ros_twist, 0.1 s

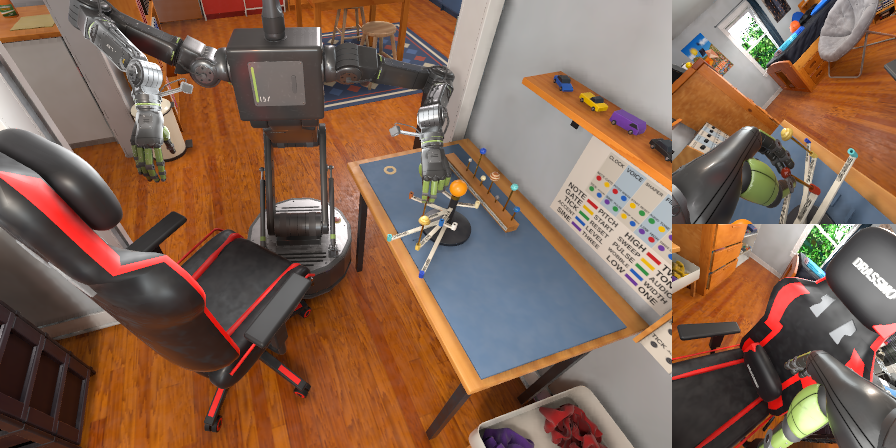R 380 -289 989, 0 0 -100, 100 0 0, 96, tips 15 -12 123, 21 106 124, 4 106 125, -13 107 122, -28 104 102. L 437 426 886, 22 5 -97, -97 6 -22, 8, tips 15 -34 124, 24 -57 125, 6 -58 125, -10 -43 57, -21 -41 52. Base. Camera 1181 142 1604, -67 2 -74, 4 100 -1

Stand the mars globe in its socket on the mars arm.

right_twist: {linear: {x: 0.000, y: 0.000, z: 0.000}, angular: {x: 0.00, y: 0.00, z: 0.00}}
right_gripper: {position: 0.096}
right_thumb: {thumb_x: 0.000, thumb_y: 0.000, thumb_z: 0.000}
right_index: {index_x: 0.000, index_y: 0.000, index_z: 0.000}
right_middle: {middle_x: 0.000, middle_y: 0.000, middle_z: 0.000}
right_ring: {ring_x: 0.000, ring_y: 0.000, ring_z: 0.000}
right_little: {little_x: 0.000, little_y: 0.000, little_z: 0.000}
left_twist: {linear: {x: 0.006, y: -0.002, z: -0.023}, angular: {x: 0.00, y: 0.00, z: 0.00}}
left_gripper: {position: 0.000}
left_thumb: {thumb_x: 0.000, thumb_y: 0.000, thumb_z: 0.000}
left_index: {index_x: 0.000, index_y: 0.000, index_z: 0.000}
left_middle: {middle_x: 0.000, middle_y: 0.000, middle_z: 0.000}
left_ring: {ring_x: 0.000, ring_y: 0.000, ring_z: 0.000}
left_little: {little_x: 0.000, little_y: 0.000, little_z: 0.000}
cmd_vel: {linear: {x: 0.000, y: 0.000}, angular: {z: 0.00}}
